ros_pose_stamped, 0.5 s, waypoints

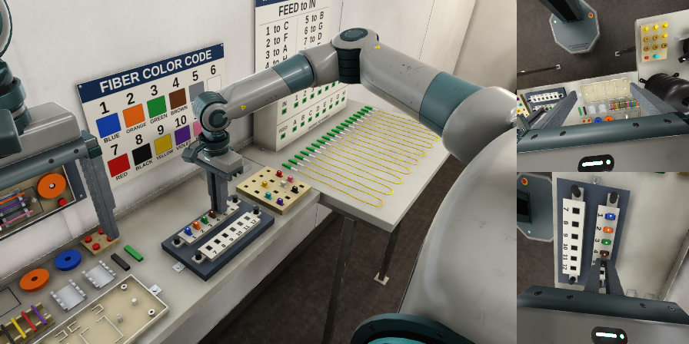R 626 -144 46, 0 0 -100, 100 2 0, 11. L 454 260 317, 0 0 -100, 0 100 0, 128. Base. Camera 98 319 627, 54 -63 -56, -76 -65 0
right_pose: {position: {x: 0.6261, y: -0.1435, z: 0.0465}, orientation: {x: -0.700, y: -0.714, z: -0.001, w: 0.001}}
right_gripper: {position: 0.0115}
left_pose: {position: {x: 0.4535, y: 0.2601, z: 0.3166}, orientation: {x: 0.001, y: -1.000, z: 0.001, w: 0.001}}
left_gripper: {position: 0.1280}
base: {forward: 0.0000, left: 0.0000, turn_left: 0.000}

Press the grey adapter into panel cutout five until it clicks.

right_pose: {position: {x: 0.6258, y: -0.1434, z: 0.0468}, orientation: {x: -0.700, y: -0.714, z: -0.001, w: 0.000}}
right_gripper: {position: 0.0275}
left_pose: {position: {x: 0.4532, y: 0.2601, z: 0.3164}, orientation: {x: 0.001, y: -1.000, z: 0.001, w: 0.000}}
base: {forward: -0.0001, left: -0.0001, turn_left: 0.000}
